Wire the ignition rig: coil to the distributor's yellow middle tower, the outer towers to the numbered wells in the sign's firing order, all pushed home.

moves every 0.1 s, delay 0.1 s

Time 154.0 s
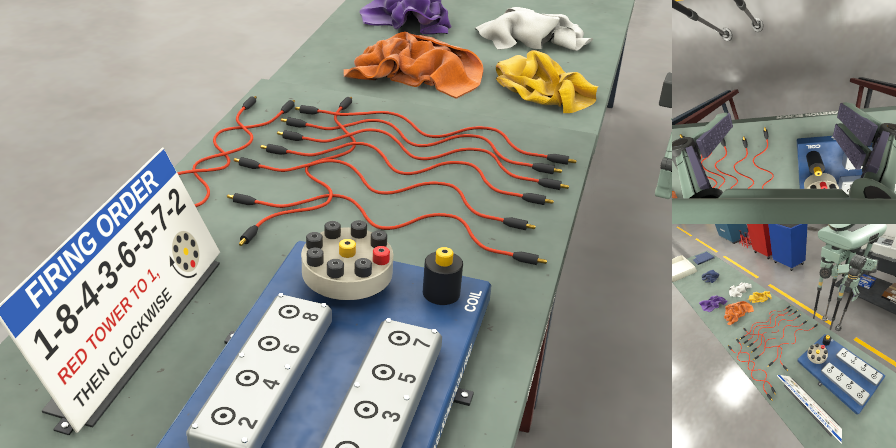C535 R618661516500600500457500410120e695642493

hold
B504501500
B513505500
B525510500
B538515500
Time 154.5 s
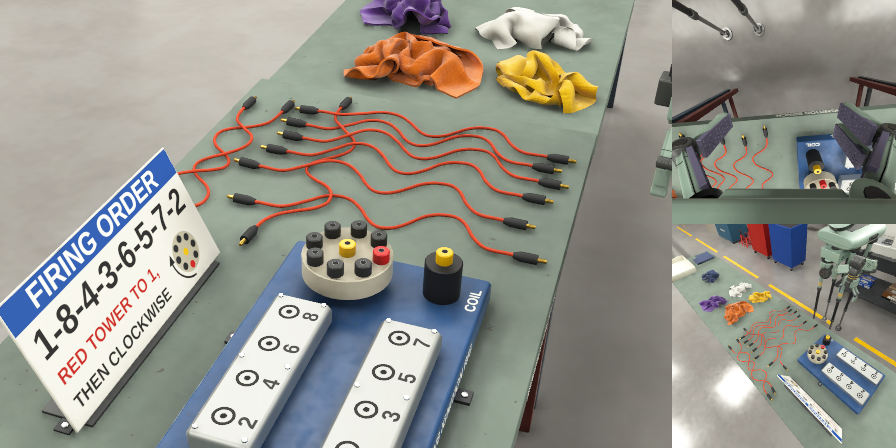C535 R615661516500600500457500410120e693642494

B548519500
B556522500
B560524500
B560524500
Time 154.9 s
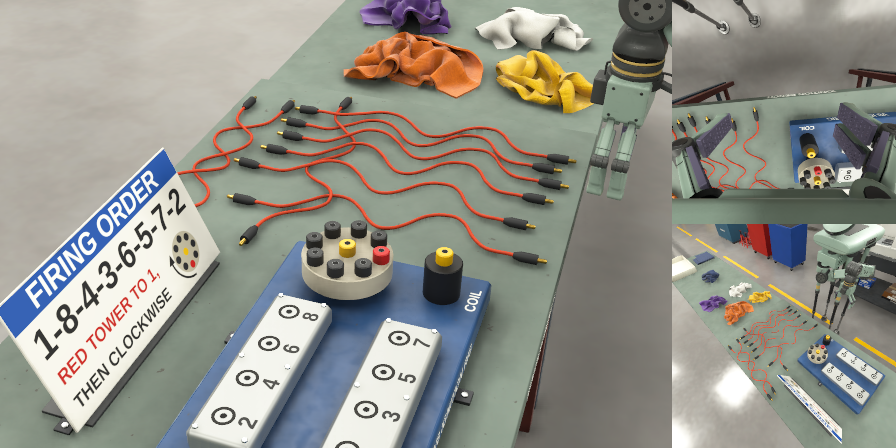C535 R589661518500600500457500410120e666642495

B558523500
B553520500
B546518500
B535514500
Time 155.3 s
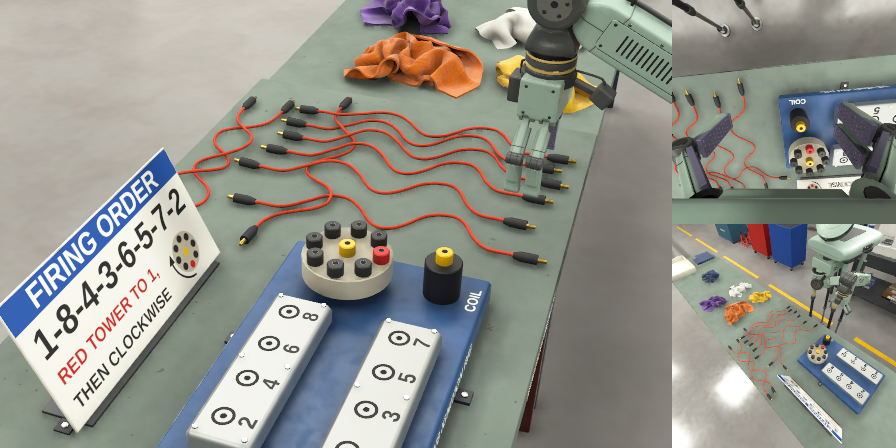C535 R567662520500600500457500410120e647642497

B523509500
B509504500
hold
hold
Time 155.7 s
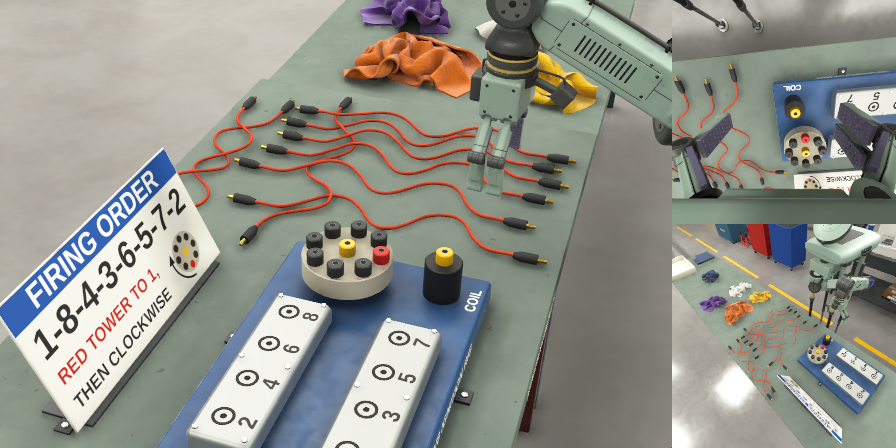C535 R558661520500600500457500410120e635642498

hold
hold
hold
hold
B500502500
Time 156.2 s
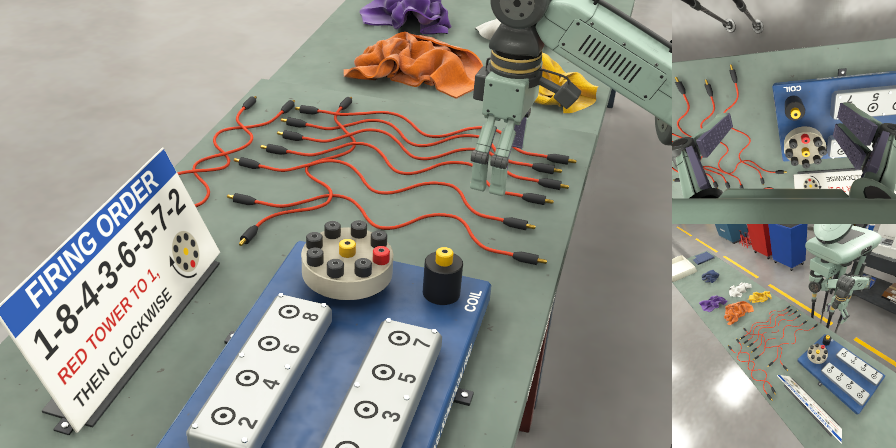C535 R558661520500600500457500410120e636642497

B499508500
B499517500
B498526500
B498533500
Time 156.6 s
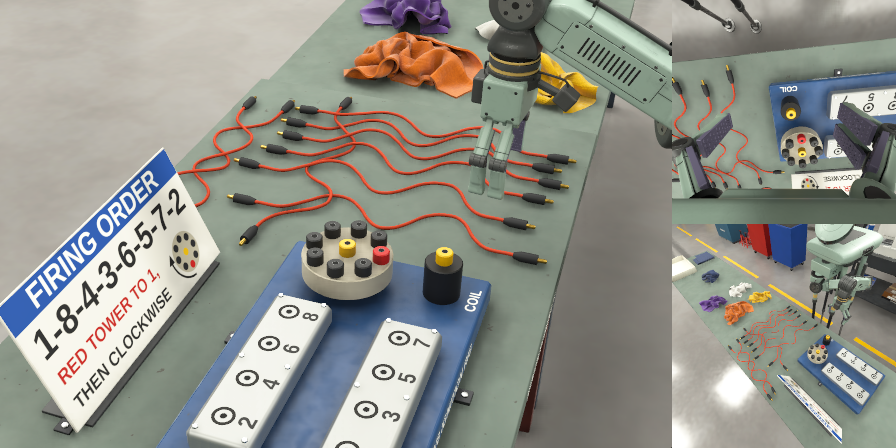C535 R556661515500600500457500410120e633642492

B498536500
B498536500
B498532500
B498526500
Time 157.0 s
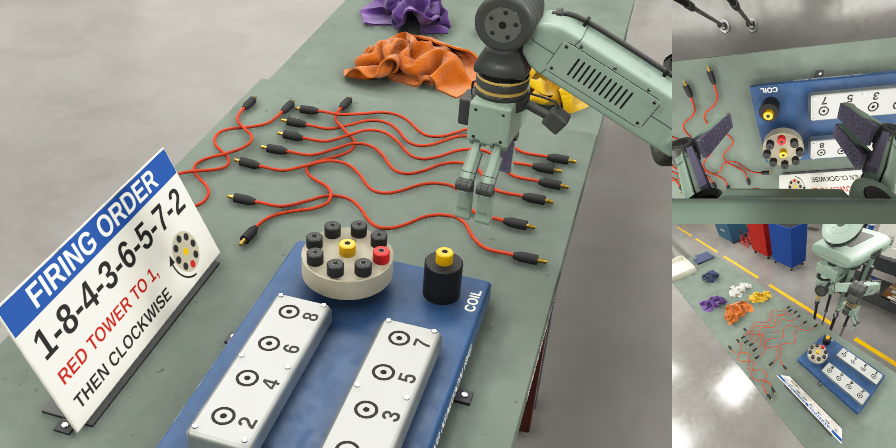C535 R551661501500600500457500410120e628642478

B499516500
hold
hold
hold
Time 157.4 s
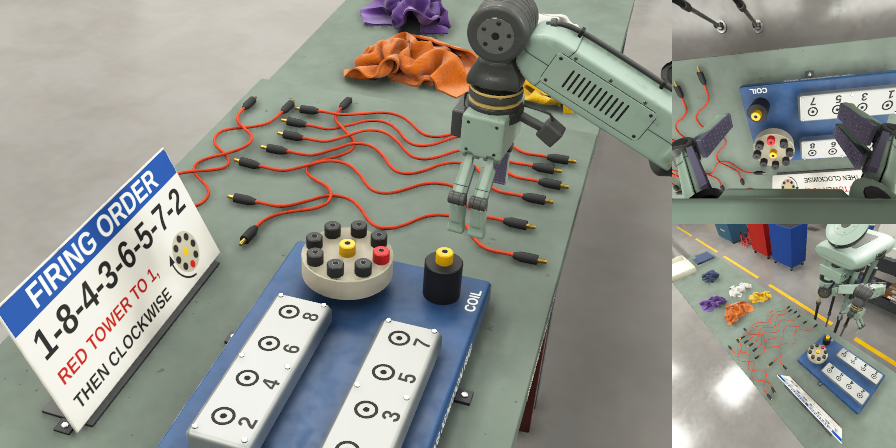C535 R549661497500600500457500410120e626642474

hold
hold
hold
hold
R493500507498497503460e503491503
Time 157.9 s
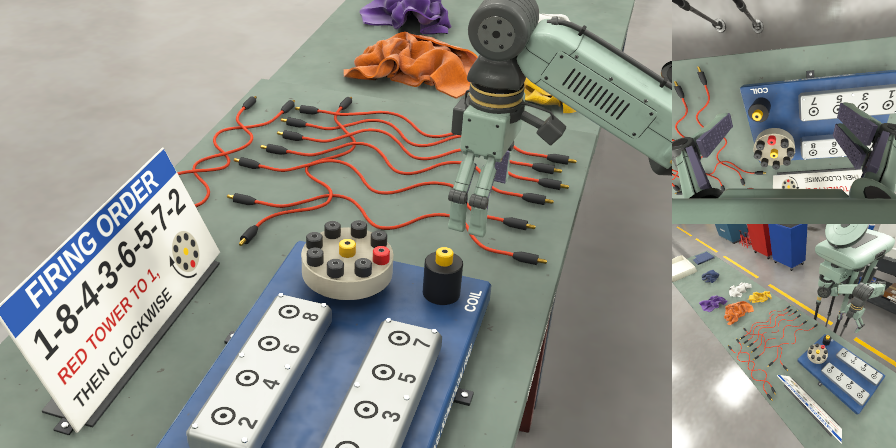C535 R549661497500600500457500410120e626642474

R485500515495493508460e502486505
R476500526493488513460e496488505
R468500533492485519460e489495504
R460499539493483525460e487494505
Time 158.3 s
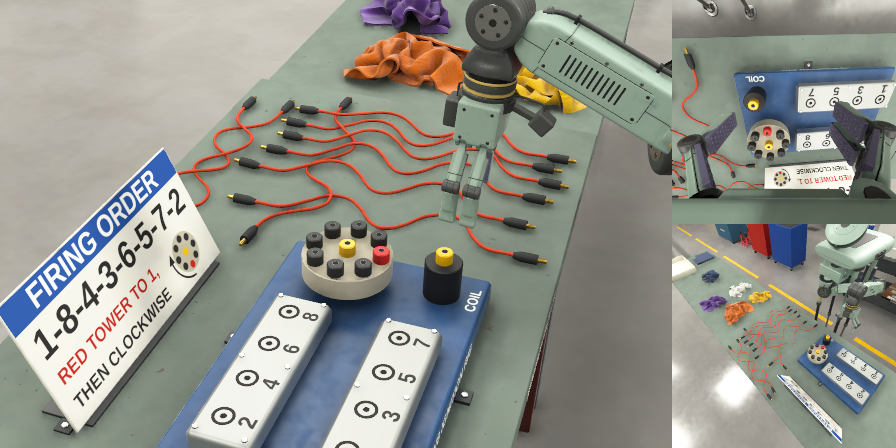C535 R542661505487599492469488406104e625637476

R456498542494483530460e481501503
R455495542497485533460e476509501
R454494542500488535460e477509502
R455492541503492536460e481508502
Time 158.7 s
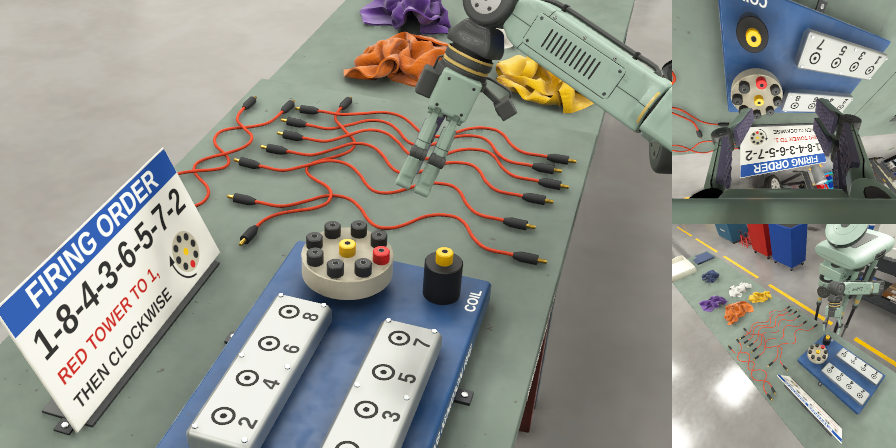C535 R526661519457587478496474403072e618637477

R458490539504495537465e482508502
R461489538504500536500e481513501
R464489536502503535500e479517501
R469490533500506532500e479521501
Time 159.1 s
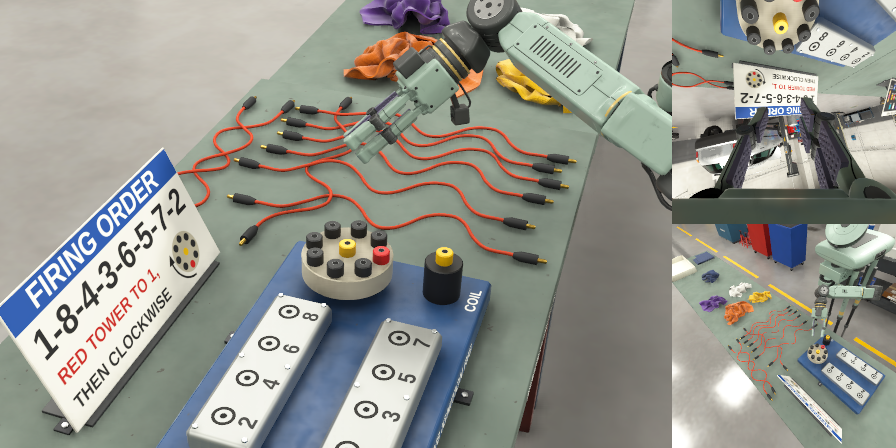C535 R508657535421557476516482403036e609640479

R475490533499508530500e480522501
R482488538498513529500e482527500
R487485547496518529500e482531500
R494483555494522526500e484531500
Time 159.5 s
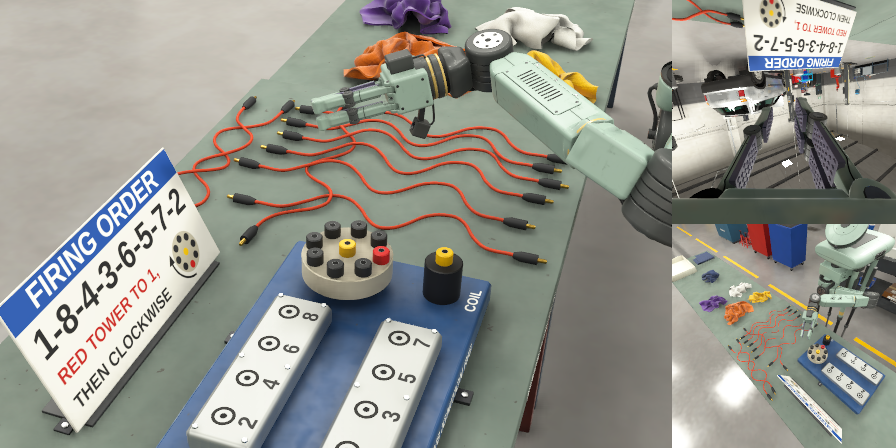C535 R497652550402518487511487401028e601649479

R500482560493526523500e488532499
R506484561490529520500e494527498
R511489558487530517500e500519496
R515495552484531513500e505512496
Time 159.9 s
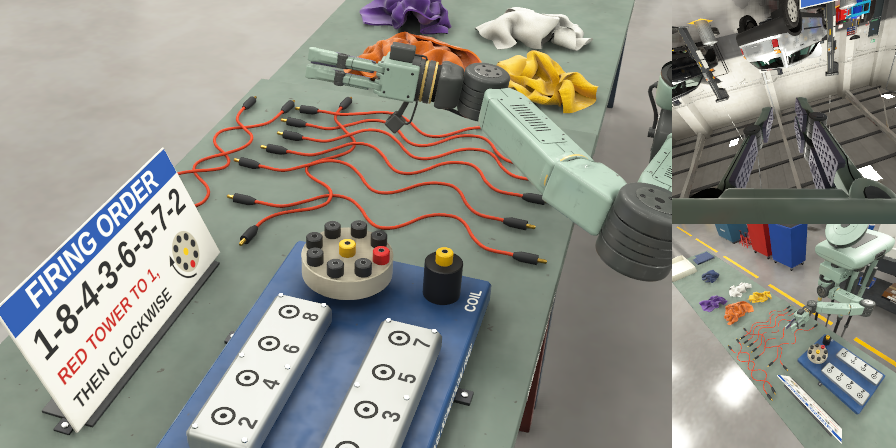C535 R497645578405483527478473406028e595662480

R519500546482530511500e507504496
R522505537481529509500
R524508529481528507500
R528511520480528505500
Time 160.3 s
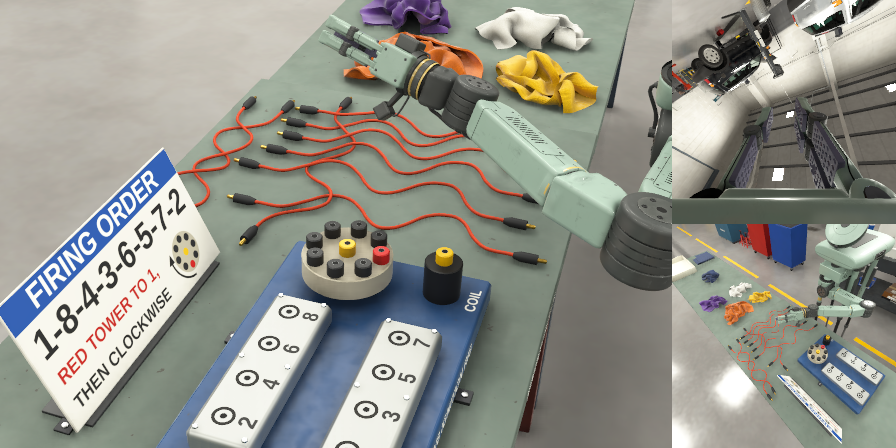C535 R506645596428483567449447432028e598661478

R532512513480528504500
R536514508480528504500
R540517504480528504500
R546521500480530504500e503498499
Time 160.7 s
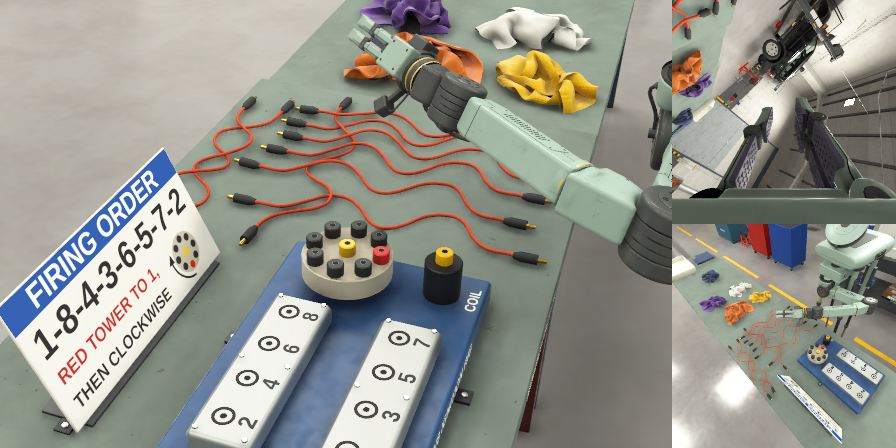C535 R520651602461503592433431474028e602657477

R549523496479530504500e499498501
R551527492478531503500e497491503
R551529490478530504500
R549532488478530504500
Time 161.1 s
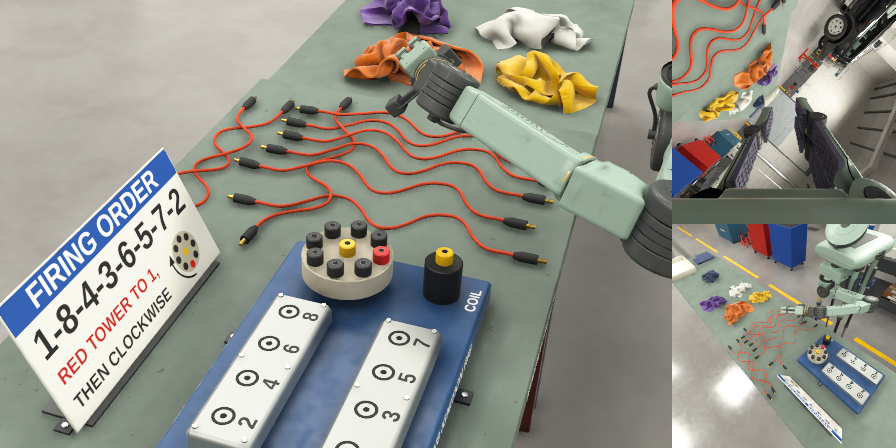C535 R540661600501531595436427524028e602654478

R547533486477530504500
R542534484477529504500
R539536484477529505500
R534537486476528507500
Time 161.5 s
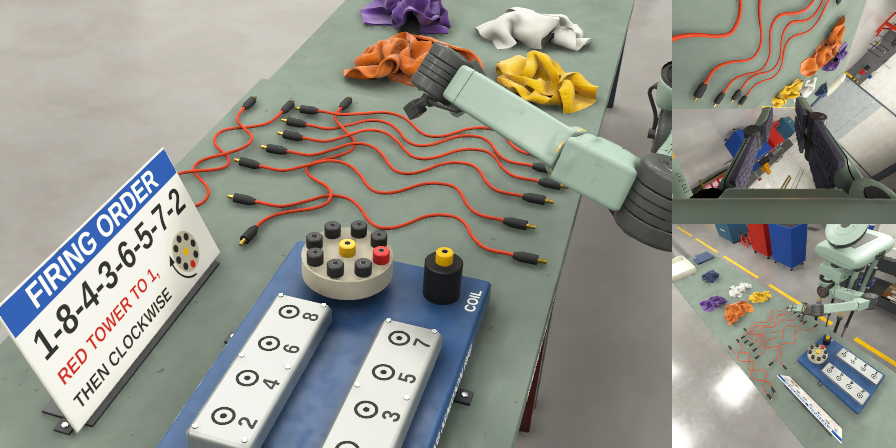C535 R559675594534559573459439568028e597646482

R529537487476528508500e475483521
R525537486476528510500e469496522
R518535485477527511500e469499522
R512533484478525512500e470501523
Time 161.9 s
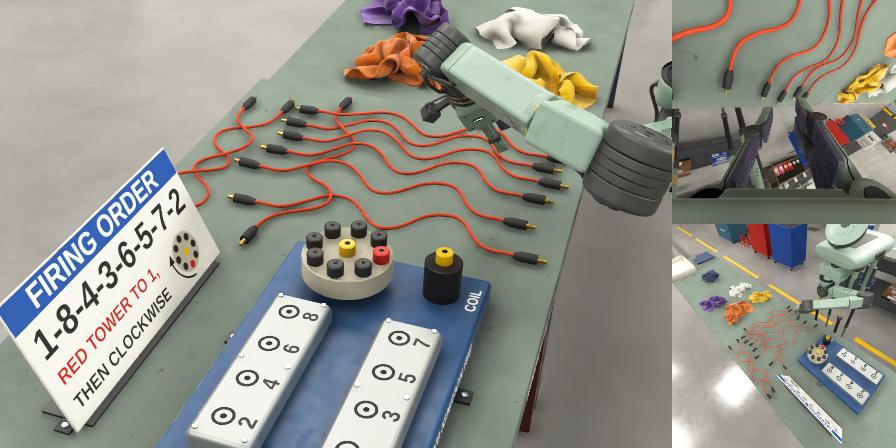C535 R570689589546580538493461592028e589642489

R508532483480523512500e475497523
R504530485483519510500e481493520
R503528486486516509500e484498516
R503525491492510506500e486514508
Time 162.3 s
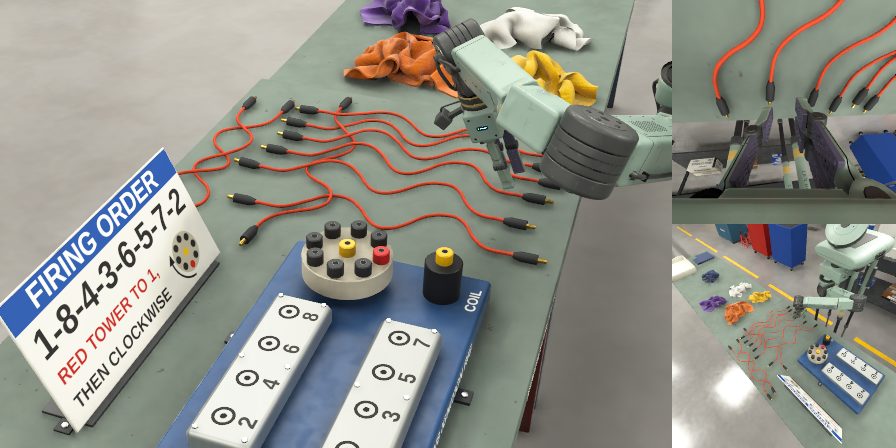C535 R574704582536593495531493595028e577641499

R503521495496506503500e490517502
R502512498e495509502
Re499502500
hold
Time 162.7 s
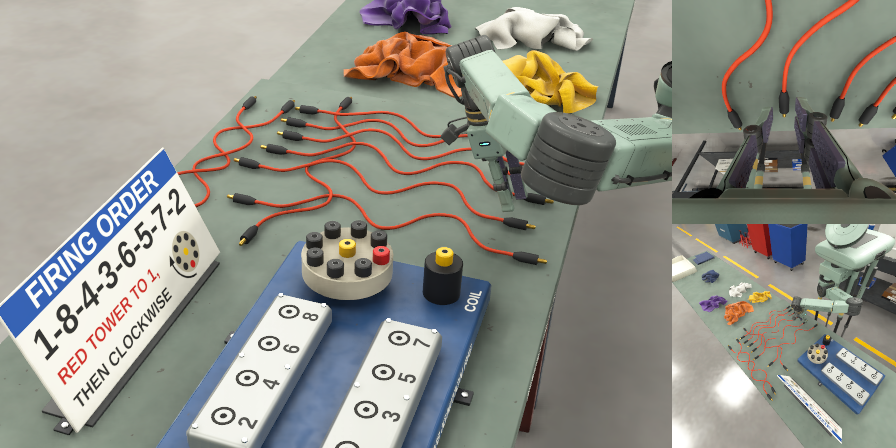C535 R575711580532594487539500592028e574646500

R500500500
R500502500
R500512500500499500500
R501522499
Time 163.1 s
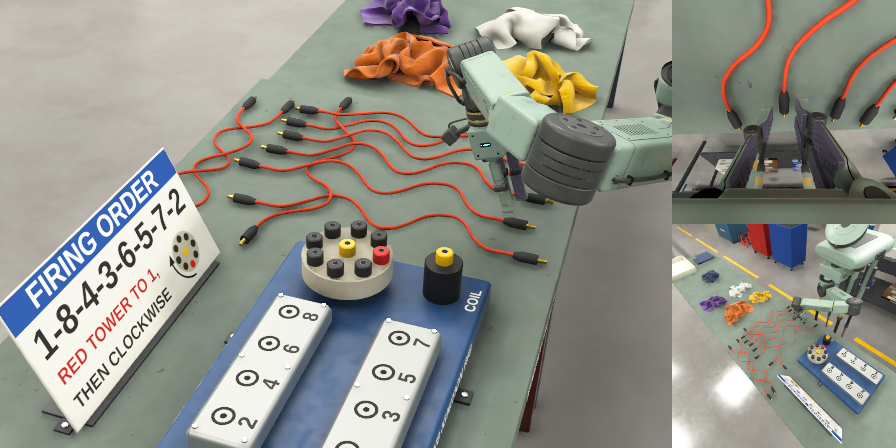C535 R575712580532594487538500592028e574646500

R501523500
R500517500
R500509500
hold
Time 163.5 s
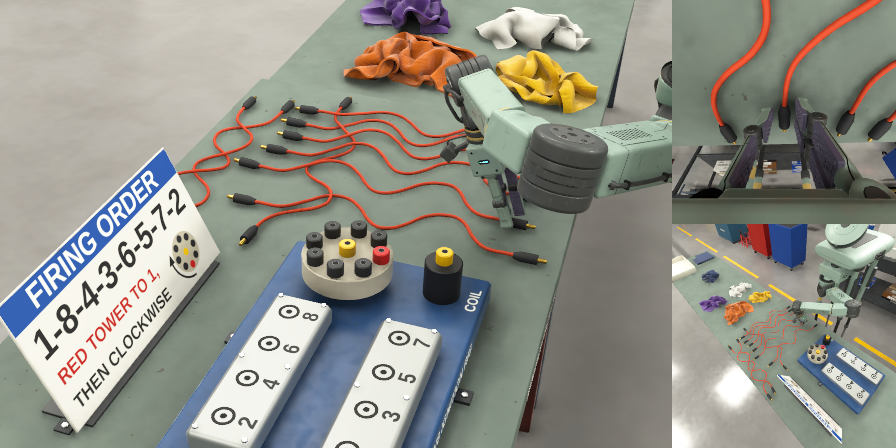C535 R575720580532594487538500593028e573649500

R500502500499500500472
hold
hold
hold
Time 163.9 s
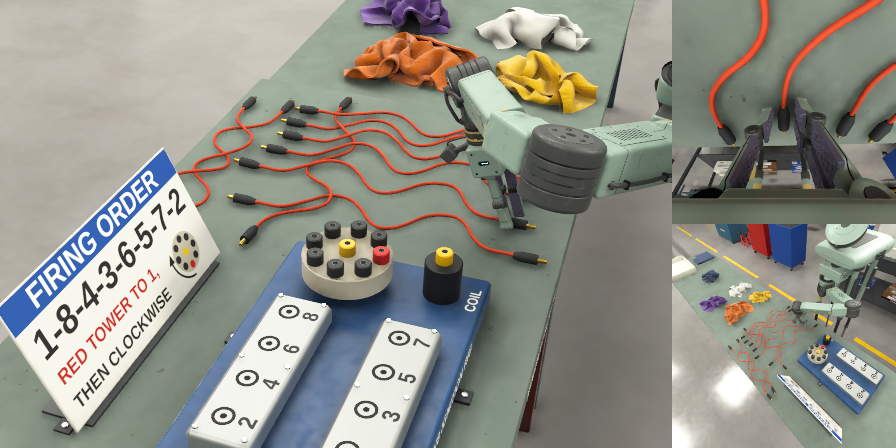C535 R575720580532594487538499593022e572649500

R500502498
hold
hold
hold
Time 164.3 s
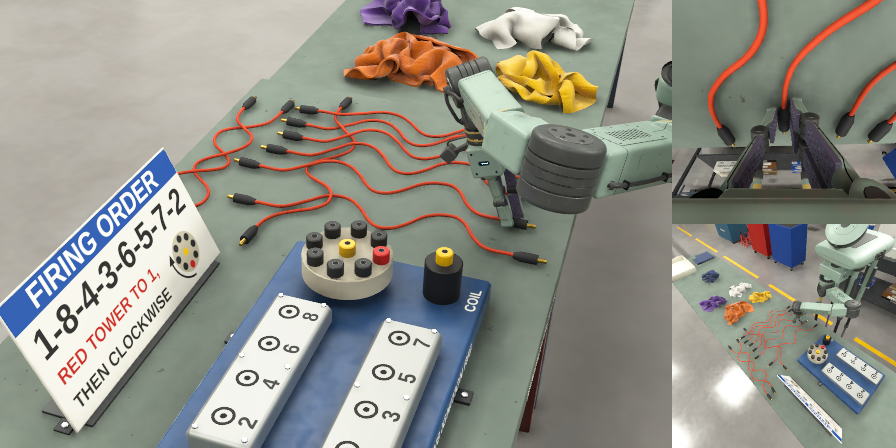C535 R575720580532594488538499593015e572649500

hold
hold
R500487498
R499473498
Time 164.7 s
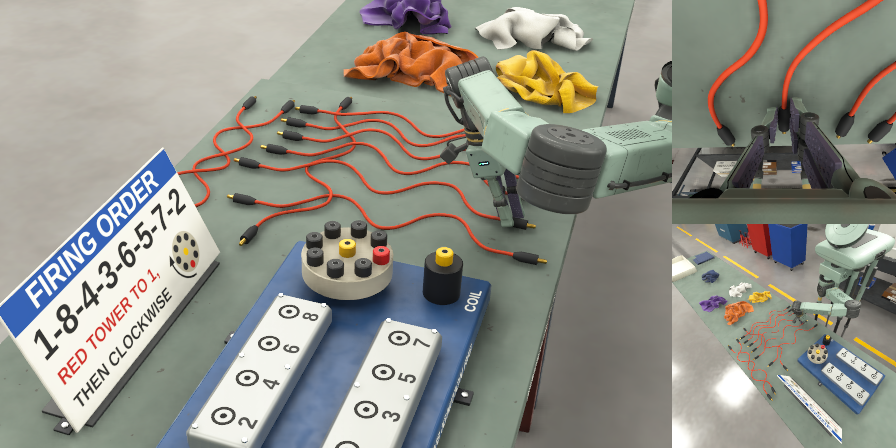C535 R575720580532594488538499593015e572649500

R499464498500500501500
R497462496501501502500
R488462487503502506500
R478461477506504510500
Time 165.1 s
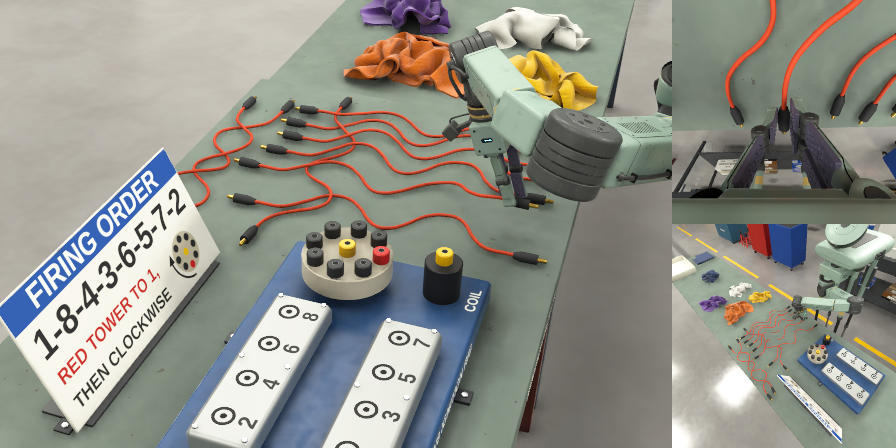C535 R574705578529595488539500592015e579642497

R470462468508506514500e537505467
R466464464510507518500
R463468461511508520500
R461470459513508522500e555516466
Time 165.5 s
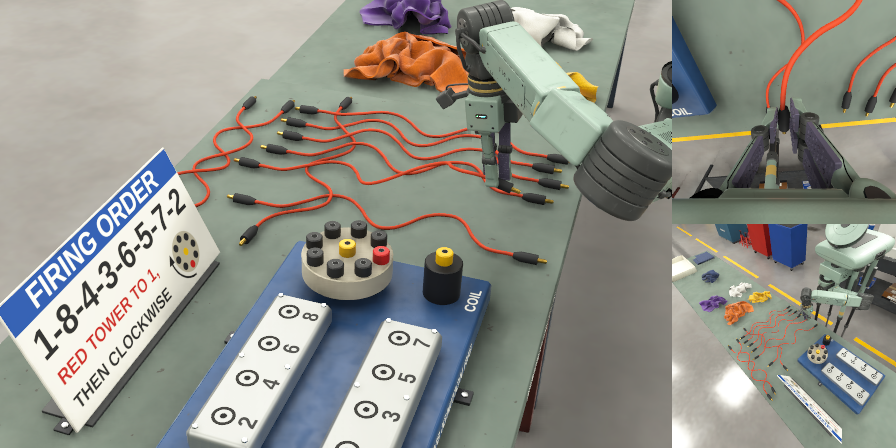C535 R564691567511599497545498589015e591644486

R460474458514509524500e556524469
R459476456516509526500e551543472
R459478456517509526500
R457480456519509526500
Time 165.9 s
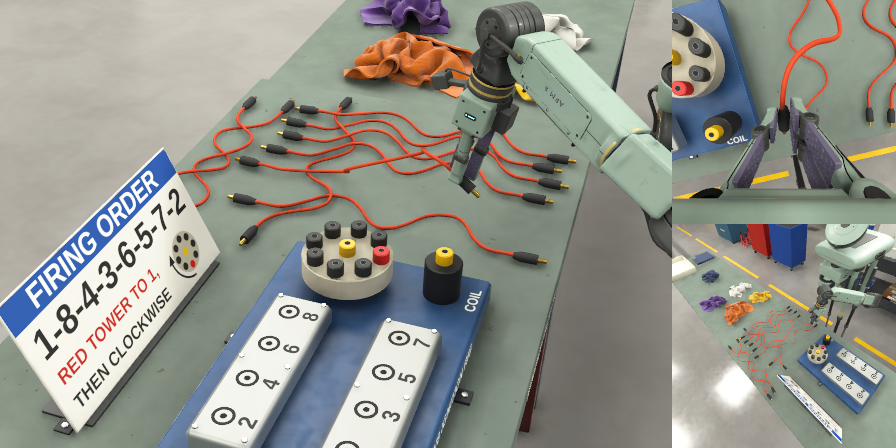C535 R547680550479596518557497582015e612656473

R457481457520510525500
R457483459520510524500
R457487463519508523500
R459492469518507521500
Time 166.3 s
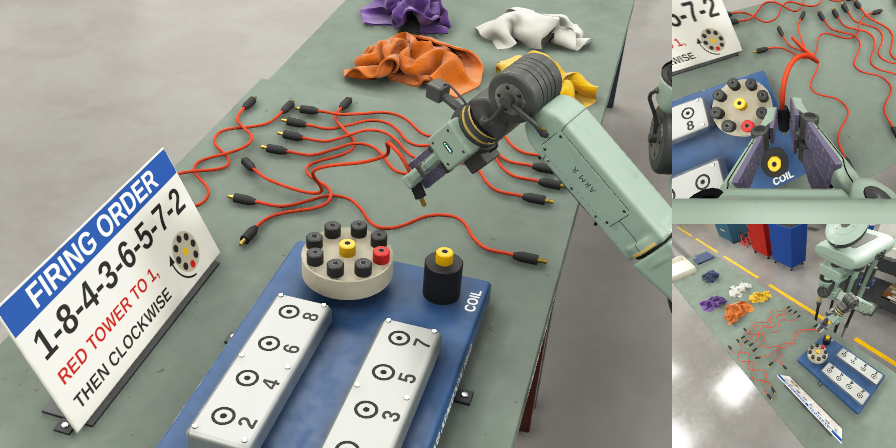C535 R527671530450570551570498571015e621689471

R462499476517506518500
R467507485515505515500
R476516496512503512500
R484523505508501508500
